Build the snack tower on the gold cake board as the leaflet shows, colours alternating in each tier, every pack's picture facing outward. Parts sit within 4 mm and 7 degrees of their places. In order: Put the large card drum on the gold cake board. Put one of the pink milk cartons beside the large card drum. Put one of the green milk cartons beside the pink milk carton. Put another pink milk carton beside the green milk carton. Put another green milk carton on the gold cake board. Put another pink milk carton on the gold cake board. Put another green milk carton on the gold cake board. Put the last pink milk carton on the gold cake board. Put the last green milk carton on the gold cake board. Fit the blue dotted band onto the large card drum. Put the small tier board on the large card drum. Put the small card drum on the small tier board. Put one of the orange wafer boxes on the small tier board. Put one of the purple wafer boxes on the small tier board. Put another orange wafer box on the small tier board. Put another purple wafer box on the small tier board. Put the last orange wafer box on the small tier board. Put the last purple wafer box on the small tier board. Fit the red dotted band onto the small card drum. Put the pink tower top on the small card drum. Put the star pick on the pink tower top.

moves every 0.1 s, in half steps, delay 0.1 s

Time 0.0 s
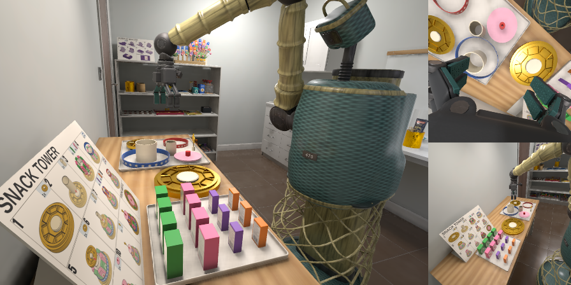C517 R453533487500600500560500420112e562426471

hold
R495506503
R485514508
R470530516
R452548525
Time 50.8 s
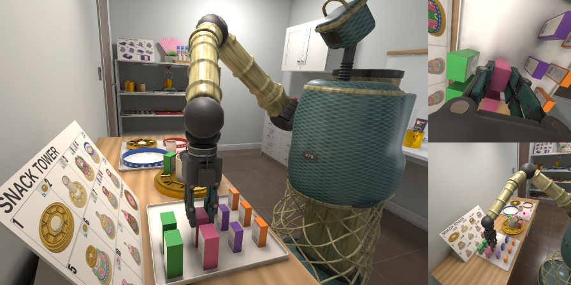C517 R496579369500600500594500533031e497464475

R491446520500526500500
R483458539500548500500
R473476557500570500500
R468488565500580500500e524456541
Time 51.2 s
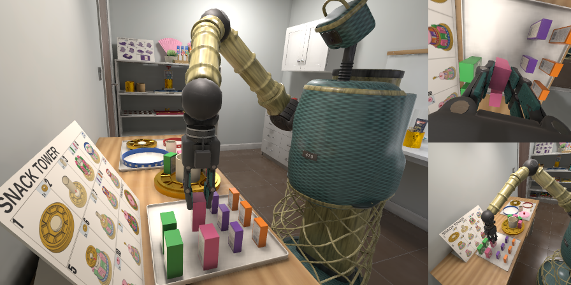C517 R494570374500600500599500513031e500458481

R470492568500582500500e525458540
R470494566500582500500e531458533
R468492565502582501500e537458529
R468492565502582501500
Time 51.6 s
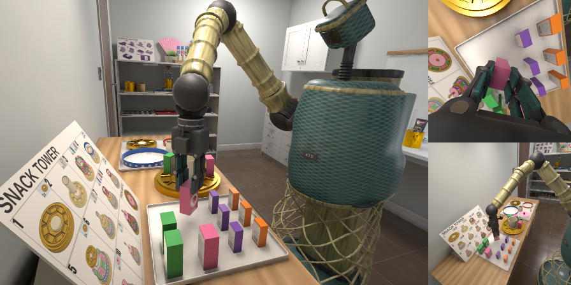C517 R487568388500600499589500454031e506448489

R471494564500580500500
R471494564500580500500
R470492566502580501500
R468492565502582501500e541468511
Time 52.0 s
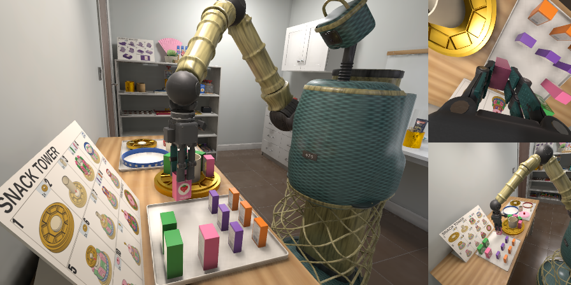C517 R480567402500600499546499411031e515439494

R470494566502582501500
R470494566500580500500
R470492566500580500500
R470492566502582501500e539478496
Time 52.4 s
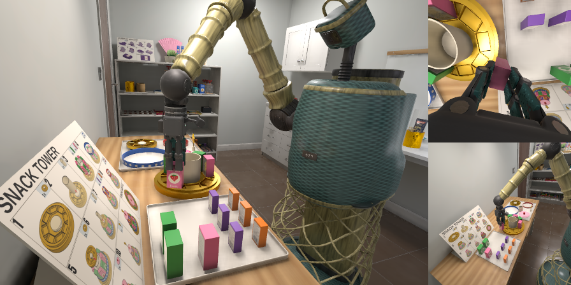C517 R474566417500600499485499401031e524433497

R469494564502582501500
R469496564502580501500
R471494564502578501500
R474498561502574501500
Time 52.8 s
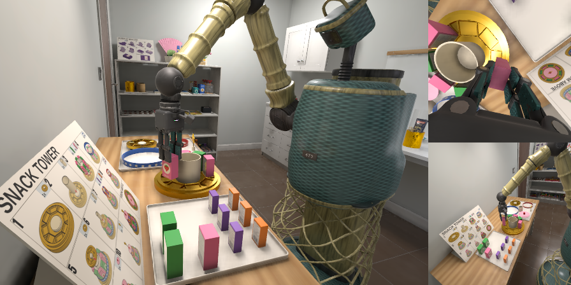C517 R467565431500600500431500428031e532428495

R477508551500564500500e516498482
R486516531500538500500e502504488
R494520513502516501500e495506488
R499514502e495506490
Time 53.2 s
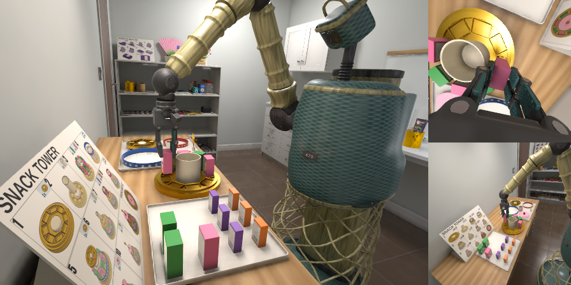C517 R462566442500600499406500466031e536428492

R500508500e497504495
Re499502497
hold
hold
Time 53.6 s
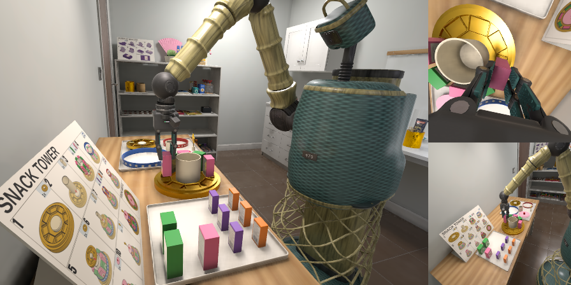C517 R461568442500600500405500468031e535429491

hold
hold
R501512496
R502526494
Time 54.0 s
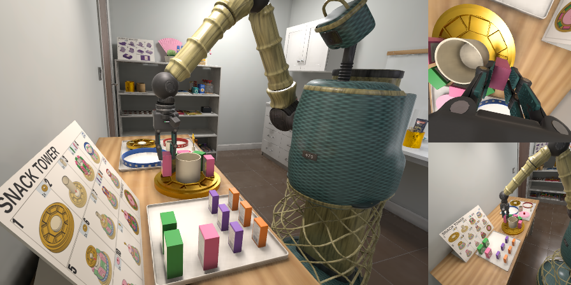C517 R461569442500600500405500467031e535428491

R501528496
R501522498
R502512501
R500508500
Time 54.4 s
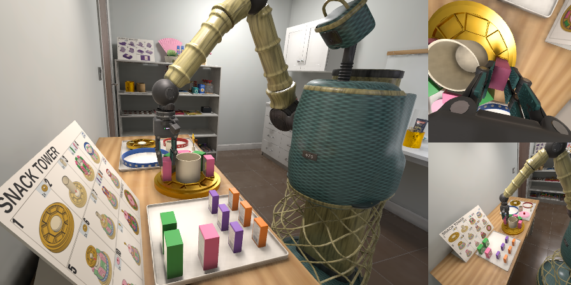C517 R462574442500600500405500467031e532430488

hold
hold
R500502500500500500503
hold
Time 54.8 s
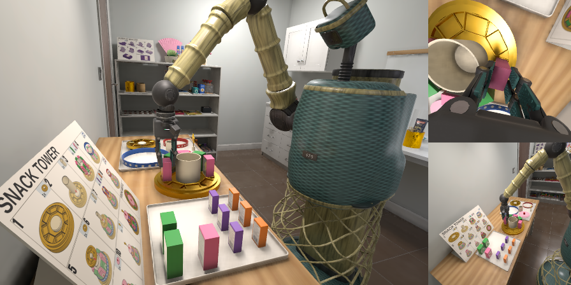C517 R462575442500600500405500467031e532431488

R501496498
R501480498
R502462494
R504448489
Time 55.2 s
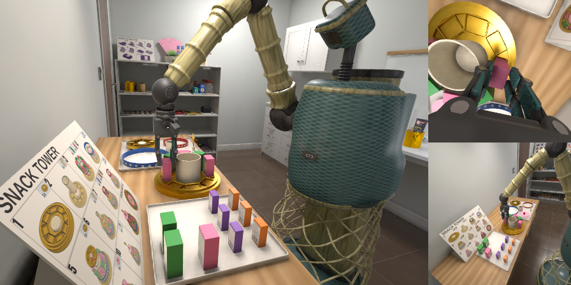C517 R462572441500600500405500467034e533430488

R507452465
R515470433500500500503e519500473
R519488407e511510451
R520498397e509516438
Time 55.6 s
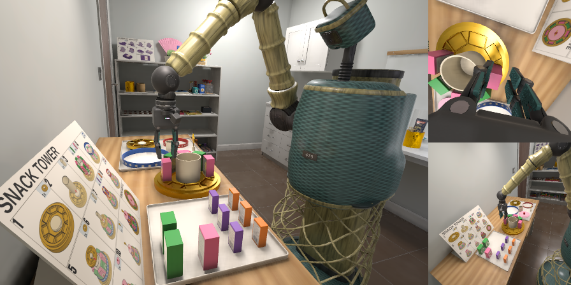C517 R464564431500600500405500467037e538428486

R522500394e511520434
R524502394e510524436
R524502392498502499504e511526439
R524502394e511526439
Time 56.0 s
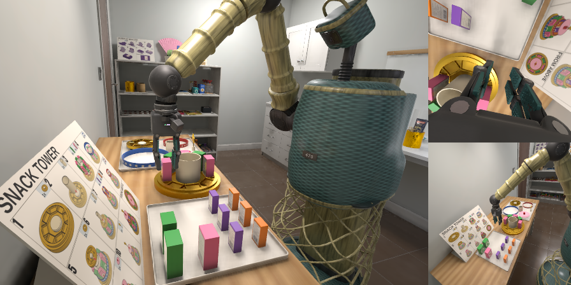C517 R469564408500600500405500468040e541432472

R524500394e509528438
R522500394e509530438
R522502394499500502503e509534440
R522502394e505536445
